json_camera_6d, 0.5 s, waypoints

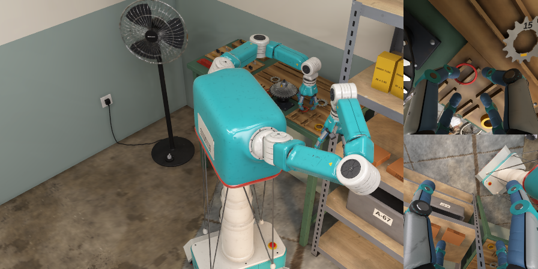R 462 35 1479, 6 77 64, -31 -59 74, 126, tips 0 -73 123, 72 0 123, 0 72 123, -72 0 123. L 503 -141 2030, 7 77 64, 76 -45 46, 49, tips 0 31 123, 31 0 123, 0 -31 123, -31 0 123. Base. Camera 1263, -7 -77 -64
{"right": {"position": [0.462, 0.035, 1.479], "rotation": [-0.948, 0.248, -0.202, -0.313, -0.594, 0.741], "gripper": 0.126, "thumb": [0.000, -0.073, 0.123], "index": [0.072, 0.000, 0.123], "middle": [0.000, 0.072, 0.123], "ring": [-0.072, 0.000, 0.123]}, "left": {"position": [0.503, -0.141, 2.030], "rotation": [-0.644, -0.457, 0.613, 0.762, -0.452, 0.464], "gripper": 0.049, "thumb": [0.000, 0.031, 0.123], "index": [0.031, 0.000, 0.123], "middle": [0.000, -0.031, 0.123], "ring": [-0.031, 0.000, 0.123]}, "base": [0.000, 0.000, 0.000]}

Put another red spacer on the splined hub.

{"right": {"position": [0.462, 0.035, 1.479], "rotation": [-0.947, 0.249, -0.201, -0.313, -0.594, 0.741], "gripper": 0.126, "thumb": [0.000, -0.073, 0.123], "index": [0.072, 0.000, 0.123], "middle": [0.000, 0.072, 0.123], "ring": [-0.072, 0.000, 0.123]}, "left": {"position": [0.495, -0.127, 2.049], "rotation": [-0.644, -0.457, 0.613, 0.762, -0.452, 0.464], "gripper": 0.048, "thumb": [0.000, 0.031, 0.123], "index": [0.031, 0.000, 0.123], "middle": [0.000, -0.031, 0.123], "ring": [-0.031, 0.000, 0.123]}, "base": [0.000, 0.000, 0.000]}
